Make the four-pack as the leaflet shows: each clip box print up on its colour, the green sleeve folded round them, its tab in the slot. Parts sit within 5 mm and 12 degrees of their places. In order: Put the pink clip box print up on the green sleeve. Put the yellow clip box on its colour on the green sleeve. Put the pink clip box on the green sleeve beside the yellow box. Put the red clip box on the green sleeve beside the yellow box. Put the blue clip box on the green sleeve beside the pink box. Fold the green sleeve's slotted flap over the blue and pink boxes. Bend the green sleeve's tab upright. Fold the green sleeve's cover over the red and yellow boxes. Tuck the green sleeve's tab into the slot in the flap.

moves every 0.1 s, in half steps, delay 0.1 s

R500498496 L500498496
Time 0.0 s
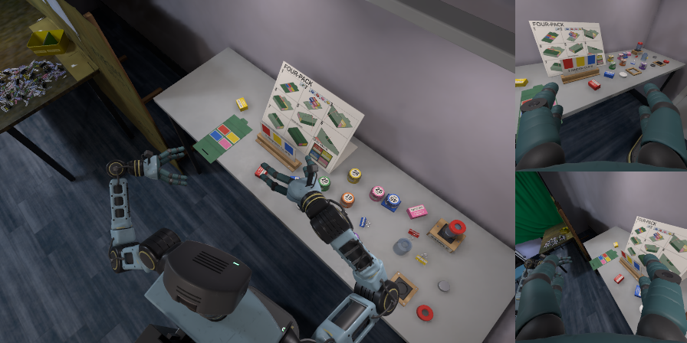C561 R505693359460533585590530531112t519434631i519566631m481566631r481434631e563736284 L411751399594529518521494402112t519566631i519434631m481434631r481566631e368766319

B503502498
B511508493
B523516486
B534524480
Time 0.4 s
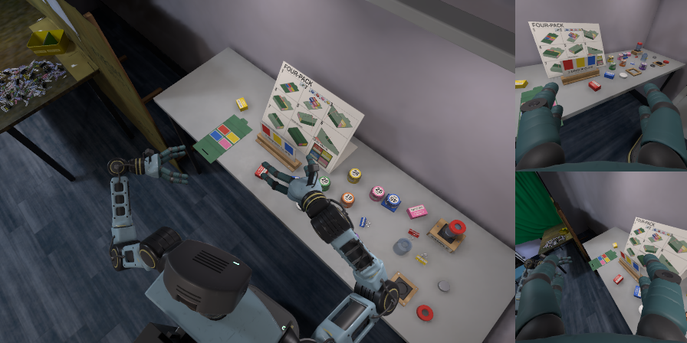C561 R507692360461533586591530530112t519434631i519566631m481566631r481434631e563736285 L413750401594529517520494402112t519566631i519434631m481434631r481566631e369766322

B543529475
B549533472
R502502502 L502500502 B552535469
B552536469
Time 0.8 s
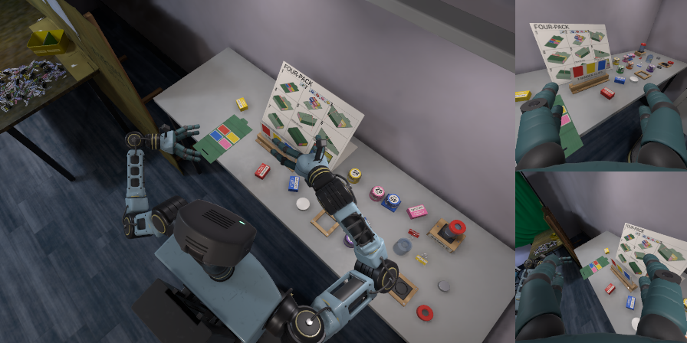C561 R515693380468533589593530523112t519434631i519566631m481566631r481434631e565736298 L424751428595529510512493401112t519566631i519434631m481434631r481566631e374766348

B550534470
B545530473
B537525478
B527519484
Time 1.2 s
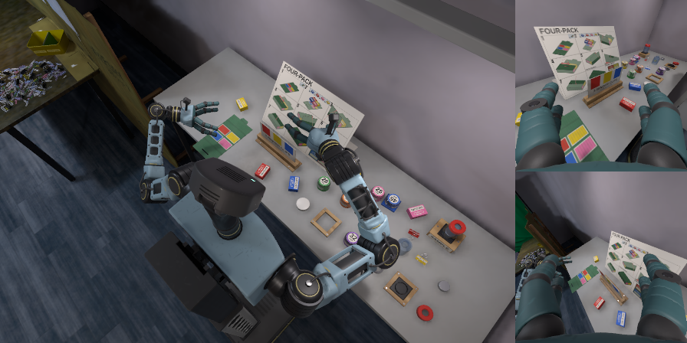C561 R526693400475534591594530515112t519434631i519566631m481566631r481434631e569736313 L440751455596529502504493400112t519566631i519434631m481434631r481566631e383766380

B516511490
hold
hold
hold
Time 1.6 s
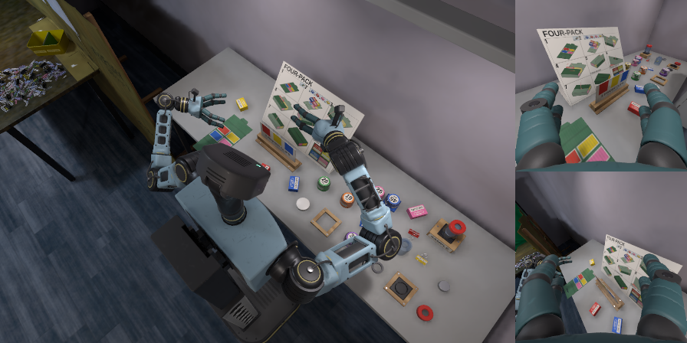C561 R529693404477533592595530512112t519434631i519566631m481566631r481434631e571736319 L445751462596529499501493400112t519566631i519434631m481434631r481566631e387766391

hold
hold
hold
hold
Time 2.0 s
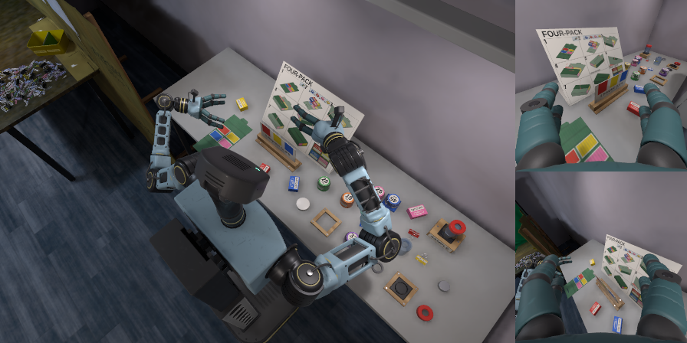C561 R529693404477533592595530512112t519434631i519566631m481566631r481434631e571736319 L444751461596529499501493400112t519566631i519434631m481434631r481566631e387766391

hold
hold
hold
hold
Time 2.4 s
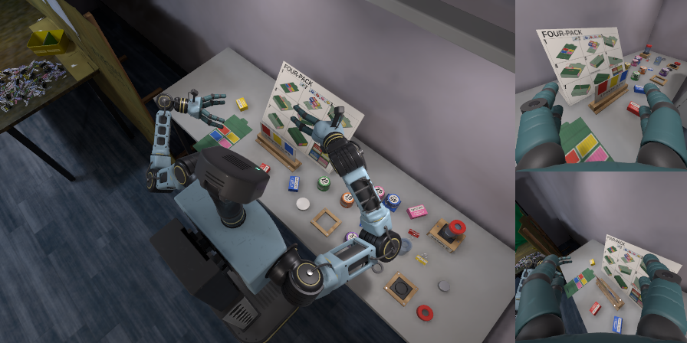C561 R529693404477533592595530512112t519434631i519566631m481566631r481434631e571736319 L444751461596529499501494400112t519566631i519434631m481434631r481566631e387766391

hold
L504498500496498498500
L514500509486496493500
L529502519474492489500
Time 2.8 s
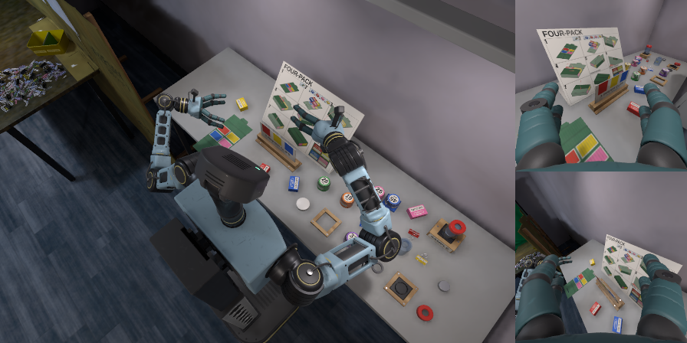C561 R529693404477533592595530512112t519434631i519566631m481566631r481434631e571736319 L445751461596528500502492400112t519566631i519434631m481434631r481566631e387766391

L545506534459486482500
L562508544443482478500
L578512557427478473500
L594518566411476471500
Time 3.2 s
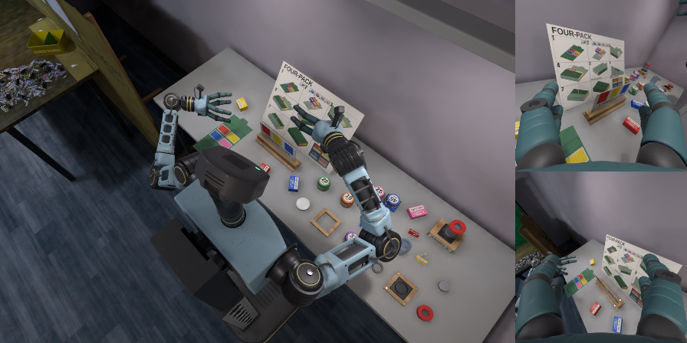C561 R529693404478533592595530512112t519434631i519566631m481566631r481434631e571736319 L452752467598519501507469405112t519566631i519434631m481434631r481566631e389766394

L607526574397474470500
L621536581383474470500
L631550587369472471500
L641564589359470471500
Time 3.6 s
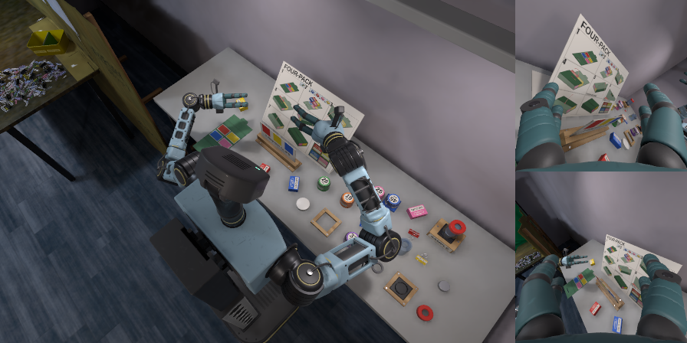C561 R529693404478533592595530512112t519434631i519566631m481566631r481434631e571736319 L469756480600504507508422438112t519566631i519434631m481434631r481566631e395767402

L643580589349466474500
L639596587345460476500e562494558
L627596593349452472500e560486558
L590532611386436456500e550486548
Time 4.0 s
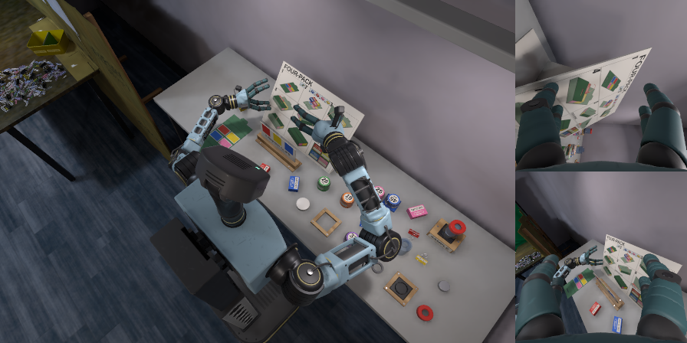C561 R529693404478533592595530512112t519434631i519566631m481566631r481434631e571736319 L492769495597502523498401517112t519566631i519434631m481434631r481566631e405768412

L531440631438416442500e541494530
L469370637476398441500e530502511
L429362637490388450500i500516508e538516501
L412396615480392459500i500519509e544524494
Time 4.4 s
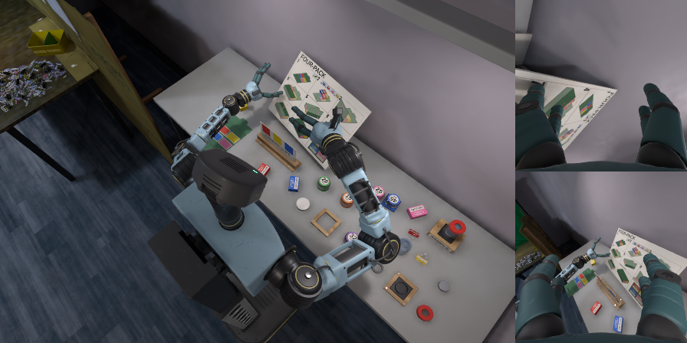C561 R528692403478533592595530513112t519434631i519566631m481566631r481434631e571736319 L495759515578491563457420542112t519566631i519425627m481434631r481566631e409765418

L415446573455406468500i500507503e540518498
L453504528433430477500i500501500e540502512
L512566496417452485500e537478535
L535612487408458489500e542462552
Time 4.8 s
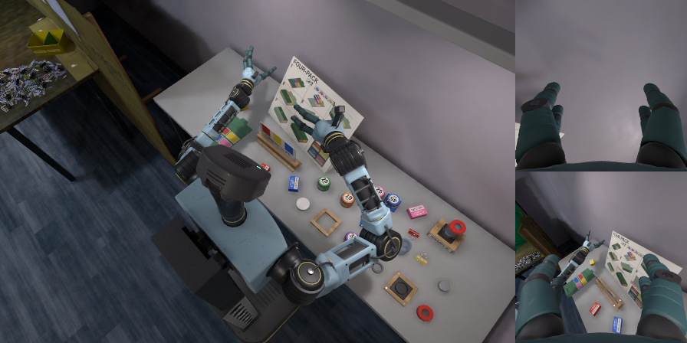C561 R529693404478533592595530512112t519434631i519566631m481566631r481434631e571736319 L484752529538500593427439530112t519566631i519435631m481434631r481566631e415766419

L510626492408444487500i500499500e546454556
L458618496407426480500e544450554
L414610489401410468500e540446550
L395598478399404460500e532442547
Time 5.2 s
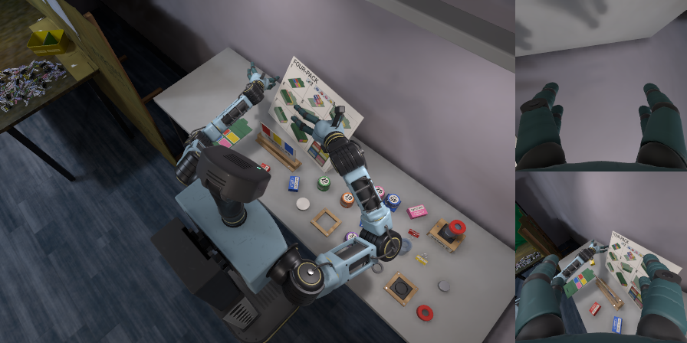C561 R530693404477533592595530512112t519434631i519566631m481566631r481434631e571736319 L484773529511545589412463530112t519566631i519434631m481434631r481566631e421760426

L395584466406408458500e522440543
L407564460415416461500e515442537
L424544457427428465500e509448530
L438528458439438470500e507456524
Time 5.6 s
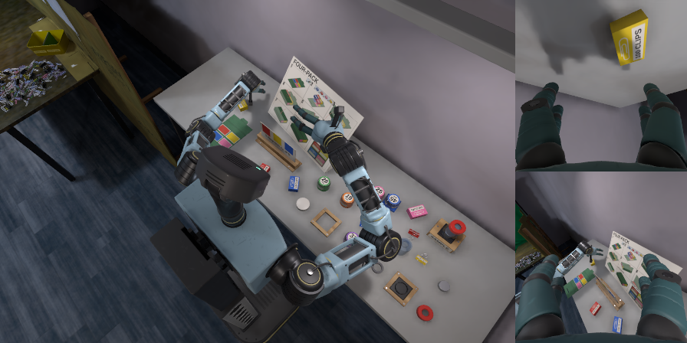C561 R529693404477533592595530512112t519434631i519566631m481566631r481434631e571735319 L467787523489582556401492493112t519566631i519434631m481434631r481566631e424752433

L451514462451450476500e503464516
L465506467463462481500e503472514
L479500477474474487500e506478510
L489498486
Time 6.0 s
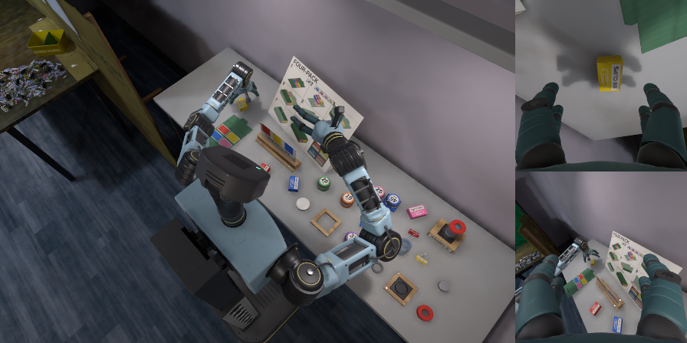C561 R529693404477533592595530512112t519434631i519566631m481566631r481434631e571736319 L460791517490595529406500467112t519566631i519434631m481434631r481566631e424746436

hold
hold
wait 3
L500496496
L500496494
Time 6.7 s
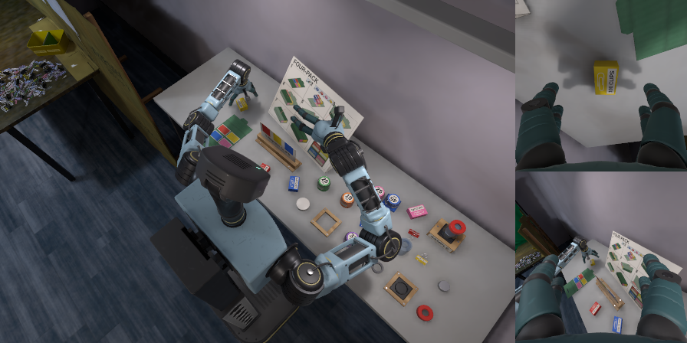C561 R529693404477533592595530512112t519434631i519566631m481566631r481434631e571736319 L459791516491597524407500463112t519566631i519434631m481434631r481566631e424744437

hold
L498496494
hold
hold
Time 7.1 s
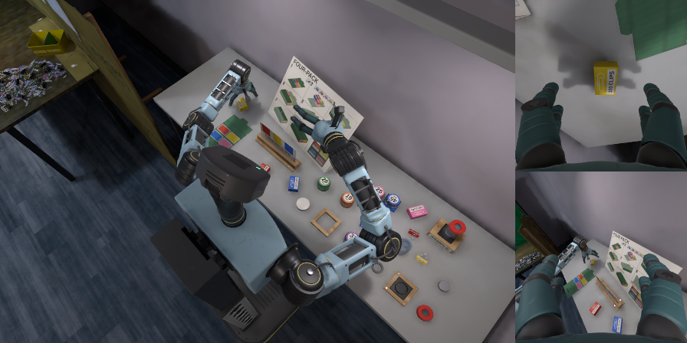C561 R529693404477533592595530512112t519434631i519566631m481566631r481434631e571736319 L459790516491597524407500463112t519566631i519434631m481434631r481566631e424744437

hold
R502498496
R522500505500506502500
R571508521496520506500e498508498
R645522540490542510500e496516498
R724552547479564515500e494522498
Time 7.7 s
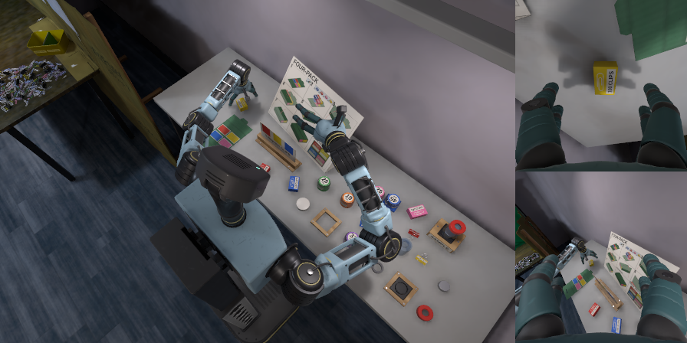C561 R533693405480534592595531509112t519434631i519566631m481566631r481434631e571736319 L459790516491597524407500463112t519566631i519434631m481434631r481566631e424744437

R795596537465584521500e492528496
R842656505451598526500e490534492
R854716455437604532500e488538492
R830768398423604535500e486542489
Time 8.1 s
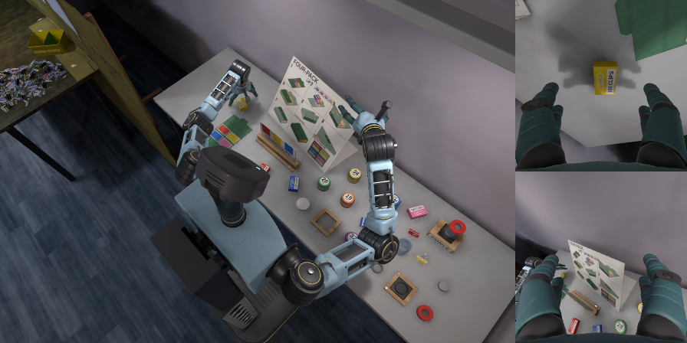C561 R574705413511547587587539468112t519434631i519566631m481566631r481434631e570740318 L459790516491597524407500463112t519566631i519434631m481434631r481566631e424744437

R776798348413596537500e486540489
R705798316408584539500e486536489
R633770311415568537500e486532491
R576716331429552533500e488524494
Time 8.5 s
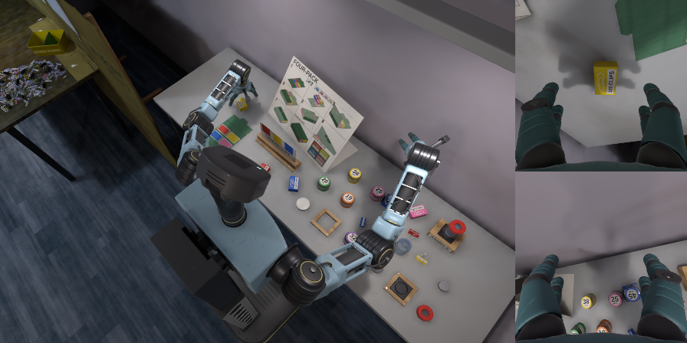C561 R623750394533582546549526417112t519434631i519566631m481566631r481434631e568746316 L459790516491597524407500463112t519566631i519434631m481434631r481566631e424744437

R535650371447534524500e492516498
R513586420467520515500
hold
R499514484
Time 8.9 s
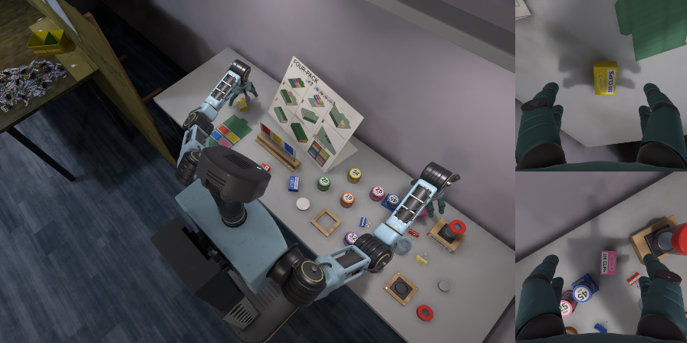C561 R633779371526596509526503403112t519434631i519566631m481566631r481434631e567750314 L459790516491597524407500463112t519566631i519434631m481434631r481566631e424744437

hold
hold
hold
hold
hold
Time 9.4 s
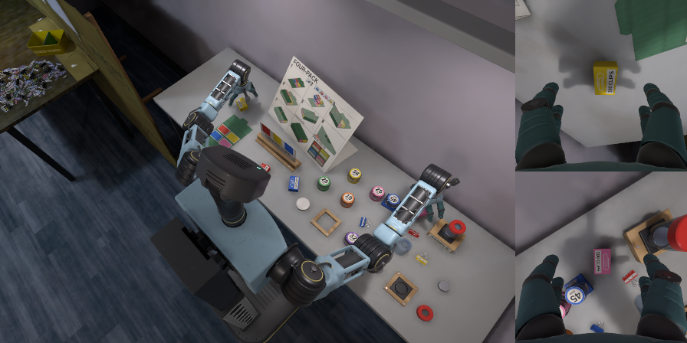C561 R632781369525597506524500403112t519434631i519566631m481566631r481434631e566750314 L459790516491597524407500463112t519566631i519434631m481434631r481566631e424744437

R500498496
R498498494
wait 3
R498526496t500502500i500498500m500498500r500502500
R498552496t500512500i500488500m500488500r500512500
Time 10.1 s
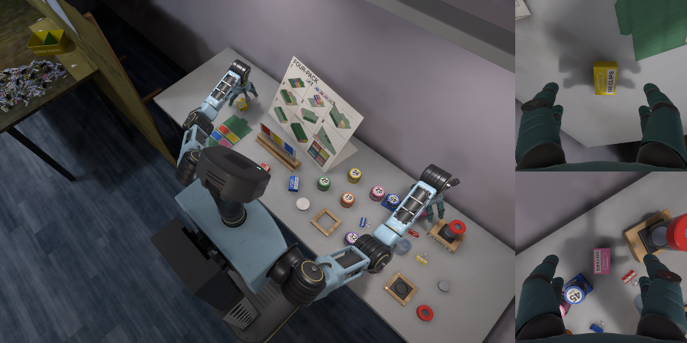C561 R632780369525597506524500403112t519434631i519566631m481566631r481434631e566750314 L459790516491597524407500463112t519566631i519434631m481434631r481566631e424744437

R496570496
R496570496500498498500t500511500i500489500m500489500r500511500
R496550496t500511499i500490499m500490499r500510499
Rt500511500i500489500m500489500r500511500
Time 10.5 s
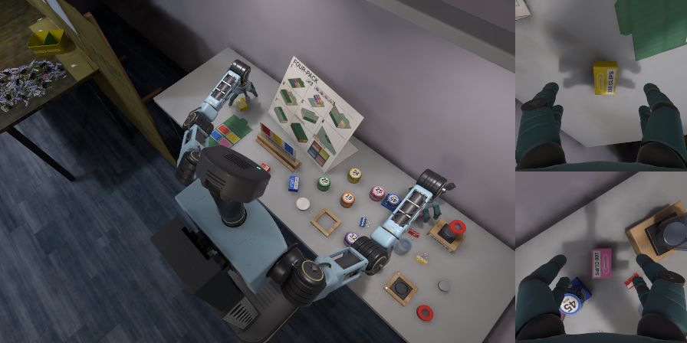C561 R632789368525597506524500403092t519446631i519555631m481555631r481445631e565754313 L459790516491597524407500463112t519566631i519434631m481434631r481566631e424744437

Rt500511500i500489500m500489500r500511500
Rt500512500i500488500m500488500r500512500
Rt500505500i500489500m500489500r500511500
Rt500505500i500496500m500496500r500504500
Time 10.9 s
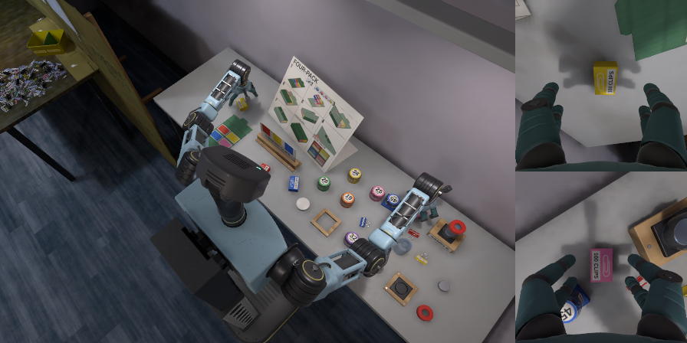C561 R632793368526596506525499403067t519459631i519543631m481543631r481457631e564755312 L459790516491597524407500463112t519566631i519434631m481434631r481566631e424744437

Rt500503500i500495500m500495500r500505500
Rt500507499i500492499m500492499r500508499
R500508496t500503499i500495499m500495499r500505499
R500522496500502502500t500509499i500486498m500486498r500514498
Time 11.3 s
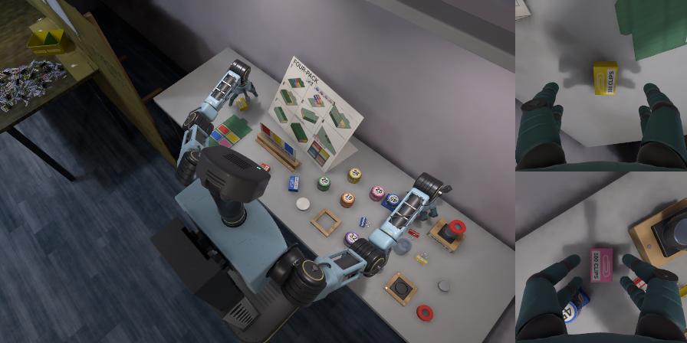C561 R632793368526596506525499403054t519465631i519535631m481535631r481465631e564755312 L459790516491597524407500463112t519566631i519434631m481434631r481566631e424744437

R500536496500504502500t500498500i500502500m500502500r500498500
R500542498t500497501
R500542498
R498534498
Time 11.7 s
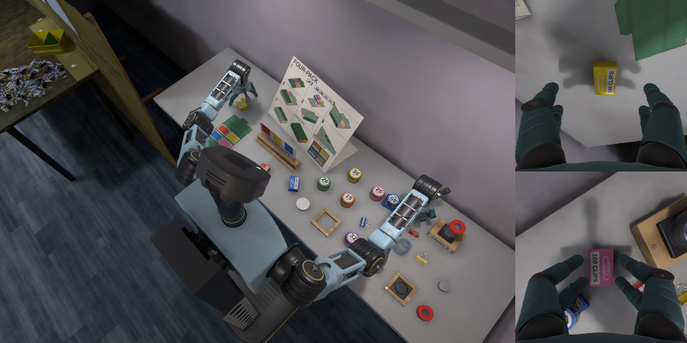C561 R632798368525597505523499403047t519467631i519531631m481531631r481469631e563756313 L459790516491597524407500463112t519566631i519434631m481434631r481566631e424744437

R498524498
R498514498
hold
hold
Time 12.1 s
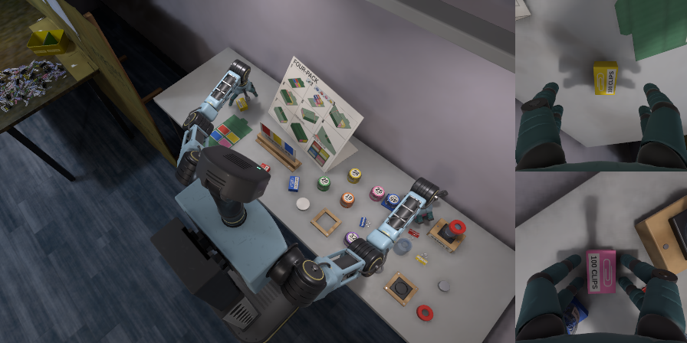C561 R632802368525597505523499403052t519465631i519534631m481534631r481466631e563757313 L459790516491597524407500463112t519566631i519434631m481434631r481566631e424744437

Rt500512500i500488500m500488500r500512500
Rt500503500i500495500m500495500r500505500
Rt500504499
Rt500505500i500495500m500495500r500505500
